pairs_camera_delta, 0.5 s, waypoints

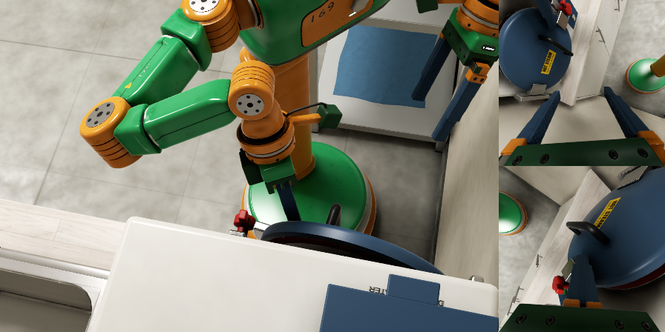R 62 73 899, 26 70 66, 15 65 -75, 0. L 249 -75 894, -27 74 62, -11 -66 74, 80. Camera 1992, -10 -42 -90

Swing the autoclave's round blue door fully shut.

R: position x=-13 y=+32 z=-16 rotation rx=-0.6 ry=+0.7 rz=+2.0 | L: position x=+1 y=-6 z=+1 rotation rx=-0.1 ry=-0.1 rz=+0.0
